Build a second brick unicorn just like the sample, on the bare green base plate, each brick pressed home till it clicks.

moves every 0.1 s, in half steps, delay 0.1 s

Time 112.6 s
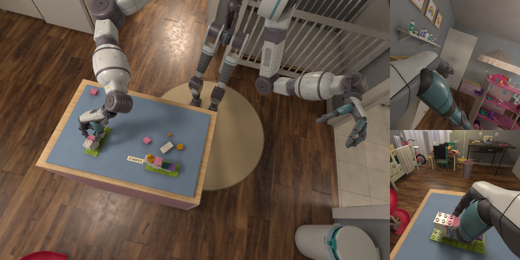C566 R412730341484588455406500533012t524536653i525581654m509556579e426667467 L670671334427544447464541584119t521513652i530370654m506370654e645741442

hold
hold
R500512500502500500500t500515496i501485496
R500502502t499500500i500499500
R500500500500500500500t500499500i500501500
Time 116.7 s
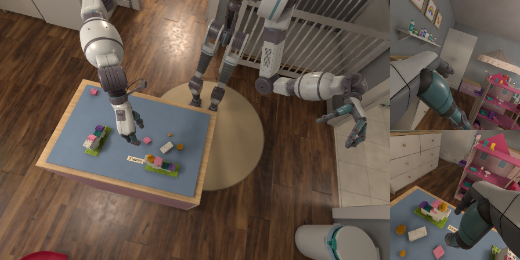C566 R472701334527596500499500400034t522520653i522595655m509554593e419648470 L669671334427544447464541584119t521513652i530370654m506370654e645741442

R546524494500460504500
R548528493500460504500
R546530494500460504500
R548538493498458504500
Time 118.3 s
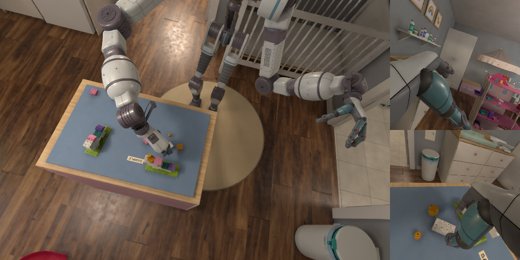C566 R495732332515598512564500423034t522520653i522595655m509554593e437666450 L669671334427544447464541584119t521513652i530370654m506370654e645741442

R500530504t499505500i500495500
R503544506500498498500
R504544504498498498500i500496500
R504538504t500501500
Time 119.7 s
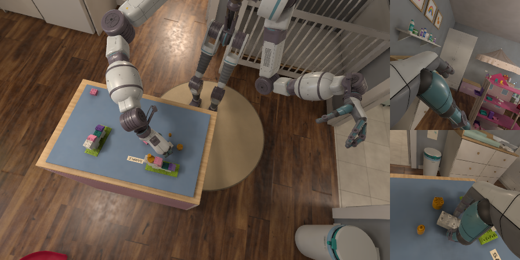C566 R496743334515598512566499425016t521533653i523584655m509554593e439672451 L669671334427544447464541584119t521513652i530370654m506370654e645741442

Rt500504500i500495500
Rt500502499i500498499m500500499
Rt501506498i501494498m500500497
Rt501511497i501490497m500499496
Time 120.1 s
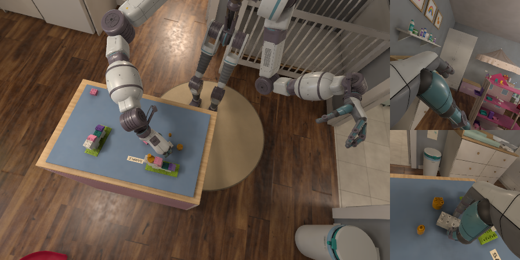C566 R496743334515598512566499425014t521534653i523582654m509554592e439672451 L669671334427544447464541584119t521513652i530370654m506370654e645741442

Rm500500496
Rt501511498i501490498m500500496
Rm500500496
Rm500500496
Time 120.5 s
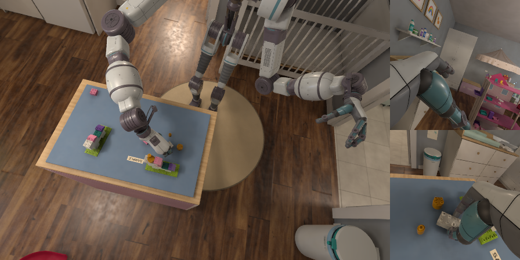C566 R496743334515598512566499425013t521535653i523582654m509554587e439672451 L669671334427544447464541584119t521513652i530370654m506370654e645741442

Ri502489497m500500496
hold
R500490500m500500496
R500476500
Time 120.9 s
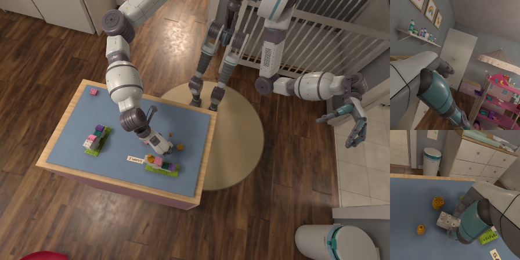C566 R496743334515598512566499425013t521535653i523581654m509554582e439672451 L669671334427544447464541584119t521513652i530370654m506370654e645741442

R498454500500502500500e486472499
R494436501500504500500m500501498e480460502
R482412500500514500500
R470400501500526500500
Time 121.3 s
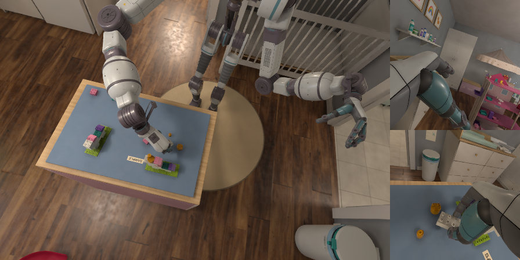C566 R494730334515598511563499422013t521534653i523581654m509555579e434665452 L669671334427544447464541584119t521513652i530370654m506370654e645741442

R460404502500534500500
R454418502500538500500e459446534
R450436503500540500500
R450446501500542500500
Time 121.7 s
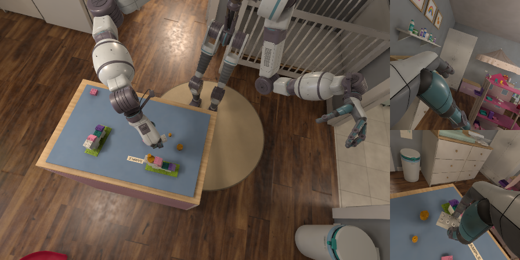C566 R487715334517598508544499410013t521534653i523581654m509555578e428657457 L669671334427544447464541584119t521513652i530370654m506370654e645741442

R452458503500542500500
R452464503500542500500
R452466503498542500500
R452470501498542500500e482474524
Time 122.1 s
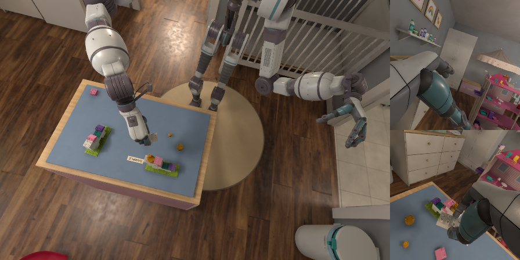C566 R477706334519598503515500401013t521534653i523581654m509555578e422650464 L669671334427544447464541584119t521513652i530370654m506370654e645741442

R452474501500542500500e484476520
R452476501500540502500e487480515
R452484503500540502500e491488515
R452482501500542502500e493488513
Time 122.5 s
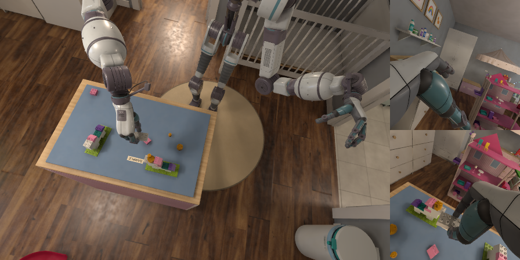C566 R467701334519598497487500401013t521534653i523581654m509555578e419646468 L669671334427544447464541584119t521513652i530370654m506370654e645741442

R452484503500542500500e495490509
R454492502500542500500e496494504
R454490502500542502500
R454492502500542502500
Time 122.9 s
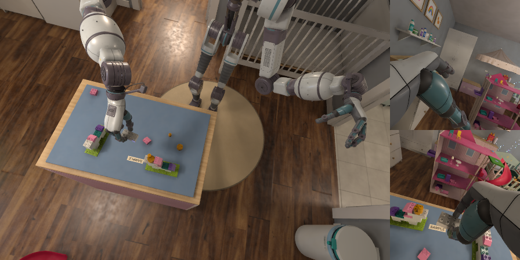C566 R456698334517598491454500411013t521534653i523581654m509555578e417643471 L669671334427544447464541584119t521513652i530370654m506370654e645741442

R454496502500540502500
R454496500500540502500
R454498500500542502500
R454500500500542500500e507494485
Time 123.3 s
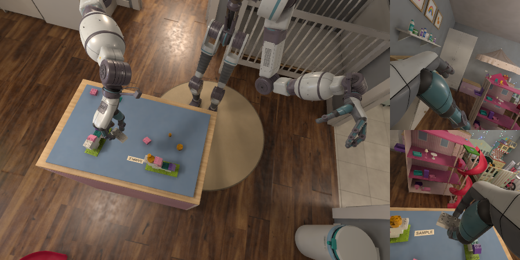C566 R446697334513598487431500428013t521534653i523581654m509555578e418644470 L669671334427544447464541584119t521513652i530370654m506370654e645741442

R454502500500542500500e506494483
R454502500500542502500e510496481
R456506502502542502500e512502479
R456504500502540502500e514500477
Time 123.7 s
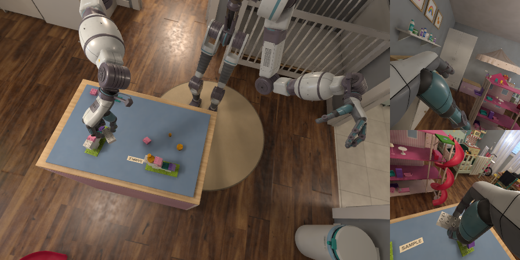C566 R436697334509598483413500451013t521534653i523581654m509555578e420643466 L669671334427544447464541584119t521513652i530370654m506370654e645741442

R454512500502540500500e514504475
R454514500500542500500e515504472
R454514500500542502500
R456516500500542502500
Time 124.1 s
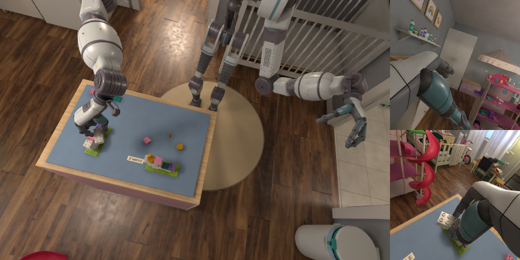C566 R427699334504598482402500479013t521534653i523581654m509555578e422644462 L669671334427544447464541584119t521513652i530370654m506370654e645741442

R456522500502542502500
R456528500502542500500
R456534500500540500500
R456542500500540502500e527516465
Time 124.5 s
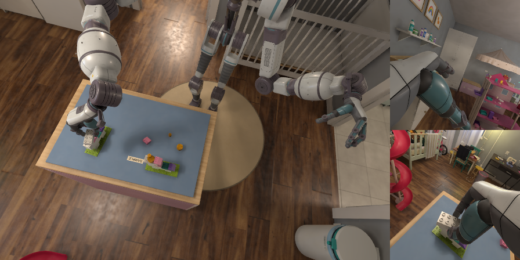C566 R417705334499598482400501508013t521534653i523581654m509555578e427647455 L669671334427544447464541584119t521513652i530370654m506370654e645741442

R460550500500534502500e527516465
R470554499500528502500
R482552500500518502500
R492540499
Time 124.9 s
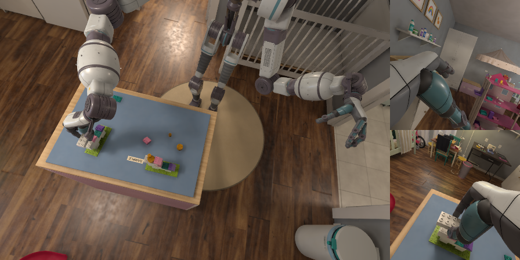C566 R410715334495598483404500528013t521534653i523581654m509555578e432651450 L669671334427544447464541584119t521513652i530370654m506370654e645741442

R496520500500502500500
hold
hold
hold
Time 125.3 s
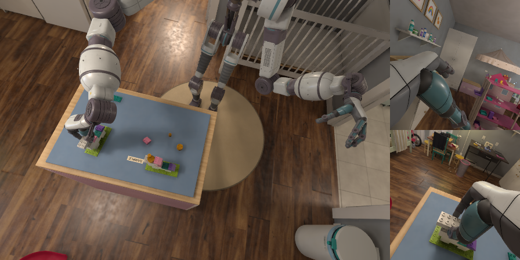C566 R410718334495598483404500529013t521534653i523581654m509555578e433652449 L669671334427544447464541584119t521513652i530370654m506370654e645741442

R502508500
R502514502500502500500
R502516502500504500500
R500510502t502511497i501490498m500501500
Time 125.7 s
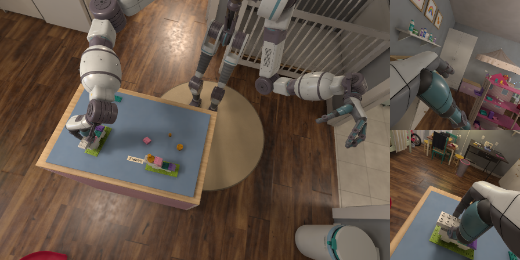C566 R410720334495598483405500530013t521534653i523581654m509555578e433654449 L669671334427544447464541584119t521513652i530370654m506370654e645741442

R500510500
R500512500
R500512500
R500508500
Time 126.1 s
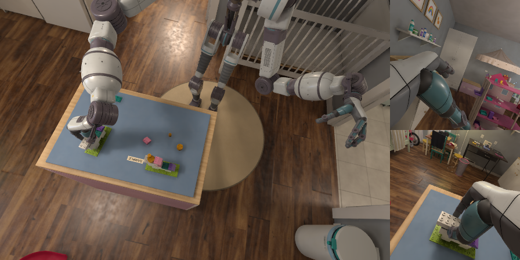C566 R410722334495598483405500531013t522535653i523582655m509556578e434655449 L669671334427544447464541584119t521513652i530370654m506370654e645741442

R500506500
R500508500
hold
hold
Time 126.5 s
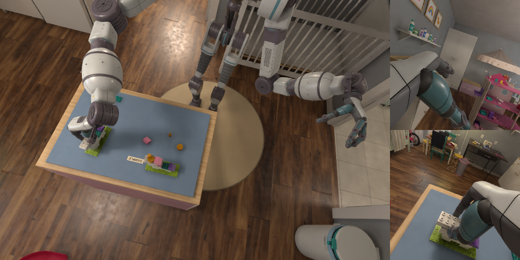C566 R410723334495598483405500530013t522535653i523582655m509556578e434655449 L670671334427544447464541584119t521513652i530370654m506370654e645741442

R500512500t502513497i502486496m500500501
R500516500t503522494i504477493m500499501
R500520500t503527491i505472490
R500526500t503529491i505471490
R500530500m500500499
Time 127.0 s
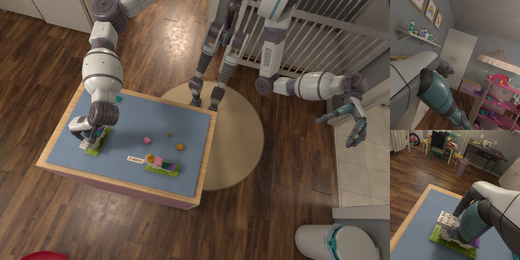C566 R410724334495598483405500531012t522536653i524581654m509555579e434656449 L670671334427544447464541584119t521513652i530370654m506370654e645741442

R498530498e502506498
R498532498e504506498
R498534498502500498500e504508498
hold
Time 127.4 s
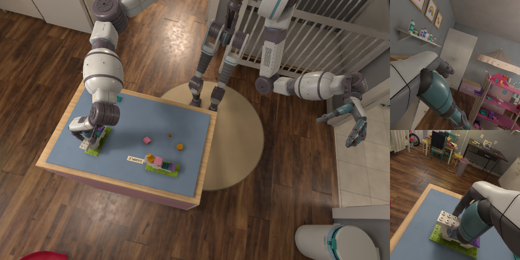C566 R411724335494598482405500531012t523536653i525581655m509555579e434656449 L670671335427544447464541584119t521513652i530370654m506370654e645741442

hold
hold
hold
R500518498502500500500t501514496i501485496
R500504500500500500500t501500500i500499500
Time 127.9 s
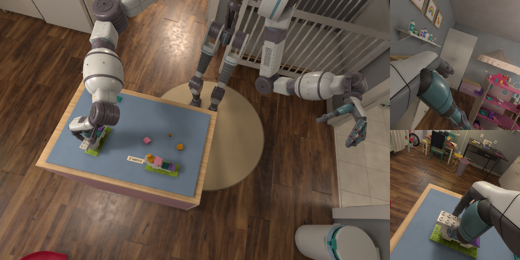C566 R411724335494598482405500531012t523536653i525581655m509555579e434656449 L670671335427544447464541584119t521513652i530370654m506370654e645741442

R500500500t500499500i500501500
hold
Rt500500499
R502498500t500499500i500501500
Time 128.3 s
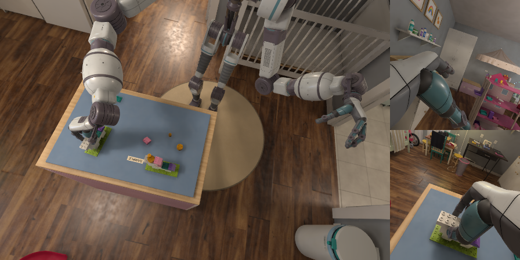C566 R410724334494598482405500531015t523534653i525584655m509555579e433656450 L669671334427544447464541584119t521513652i530370654m506370654e645741442

R502490500t500495500i500504500m500500501
R500478500t499490501i498509500m500499507
R502464500t499488501i497511500
R508458501500496500500t499492500i497507500m500500507
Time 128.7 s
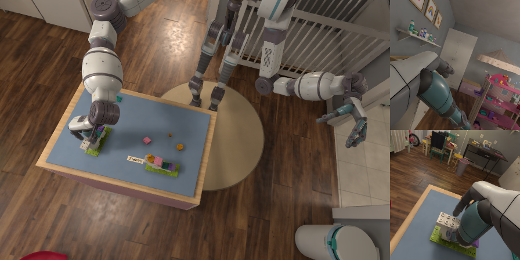C566 R411722334494598482405500531022t523529653i525588655m509555581e433655450 L669671334427544447464541584119t521513652i530370654m506370654e645741442

R530470503496486502500m500500507
R553488507492476503500m500500506e471496537
R569506507488468503500m500500504e466504547
R575508507486464501500m500500502e469508549
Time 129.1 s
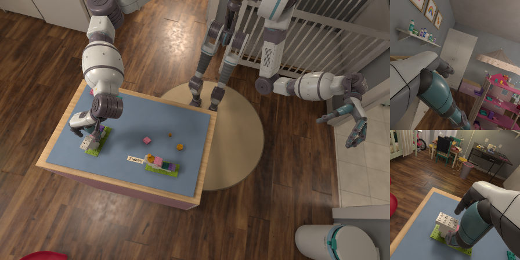C566 R416715335495598479403500522033t522521653i522595655m509554591e430652454 L669671334427544447464541584119t521513652i530370654m506370654e645741442

R577514507486462499500e473514549
R577514507486462499500e476514546
R577518507488462499500e478514542
R577520507488462497500e482516540
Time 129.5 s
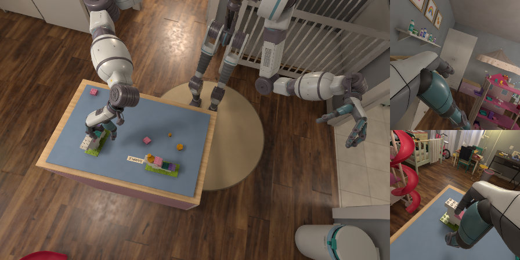C566 R432716336500595468400499497033t522521653i522595655m509554592e424654463 L669671334427544447464541584119t521513652i530370654m506370654e645741442

R575520507485462495500e484516540
R575516505485462495500e486514538
R575518507487462493500e487516535
R577522507487462493500e489520531
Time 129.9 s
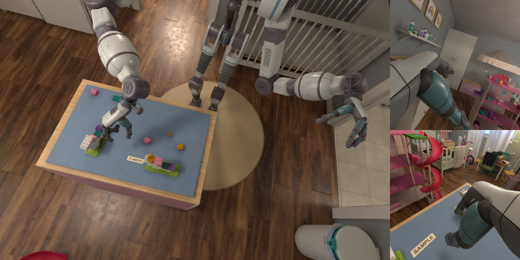C566 R450720337512591461405499468033t522521653i522595655m509554592e420658472 L669671334427544447464541584119t521513652i530370654m506370654e645741442

R575518503485464493500e491518531
R575522503487462491500e495518527
R573520503489462491500e494516525
R573522505489462489500e496516520
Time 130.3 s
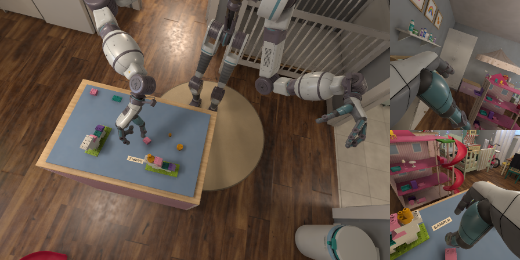C566 R466723338527586458417499445033t522521653i522595655m509554592e419661477 L669671334427544447464541584119t521513652i530370654m506370654e645741442

R575526505489462489500e498518516
R574522501489462489500e501516510
R574522501489462489500e502514504
R574524501491462487500e504512498
